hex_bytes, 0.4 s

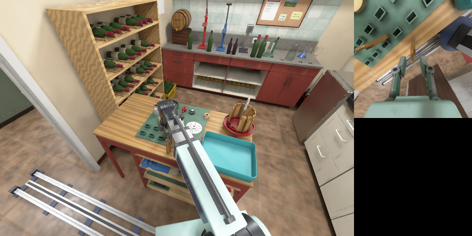R -54 661 535, 0 100 1, 53 0 -85, 34. Base. Camera 828, 0 69 73, 100 0 0

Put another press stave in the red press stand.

7FD805A577FD7FF7E4A5D800800800
